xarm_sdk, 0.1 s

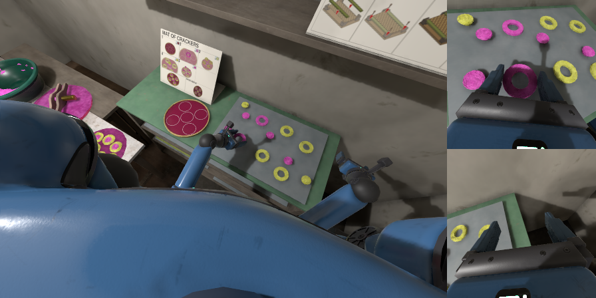R 443 -460 159, 73 -34 -59, -43 -91 0, 94. L 491 32 66, 59 -55 -59, -68 -73 0, 70. Camera 89 15 772, 41 11 -91, 25 -97 0
right.set_servo_cartesian([442.5, -460.2, 159.4, 180.0, -53.9, -25.2])
right.set_gripper_position(850)
left.set_servo_cartesian([491.5, 31.9, 66.0, 179.9, -54.0, -43.1])
left.set_gripper_position(634)

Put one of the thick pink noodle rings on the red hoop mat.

right.set_servo_cartesian([442.4, -460.1, 159.5, 180.0, -53.9, -25.1])
left.set_servo_cartesian([499.2, 73.8, 67.4, 179.8, -54.0, -35.8])
left.set_gripper_position(633)
